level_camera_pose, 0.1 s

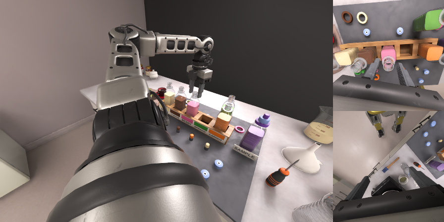R 308 83 -72, 0 100 0, -28 0 96, 110. L 143 271 514, 0 100 0, 53 0 -85, 48. Base. Head 74 37. Camera 463, 0 60 80, 100 0 0
R577521232500600500472500596110 L536568378500600500553500415048 B500500500 E500500

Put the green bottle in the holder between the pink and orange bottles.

L541562378500600500559500419048 E499500
